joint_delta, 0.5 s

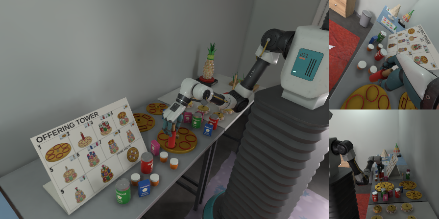R joints 10 11 109 15 -81 -4, 484 -268 144, 0 0 -100, 99 14 0, 24, tips 15 25 124, 24 64 126, 5 64 125, -10 41 57, -21 41 51. Torso joints 445. Base. Camera 967 359 721, -49 -71 -50, -84 54 6

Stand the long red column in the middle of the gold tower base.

R266777620651667668485t503520495i498488496m500493497r500501499l500501500 B500500500
